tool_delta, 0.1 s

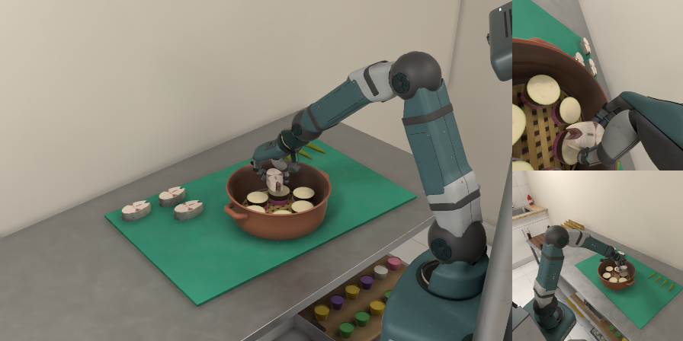R 41 981 1592, 14 94 30, -91 0 41, 46, tips 15 9 125, 21 67 126, 4 73 125. Base. Camera 1080, 0 52 86, 100 0 0

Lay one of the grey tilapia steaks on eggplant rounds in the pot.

R506500519500500500485t500508500i500494499m500499500 B500500500
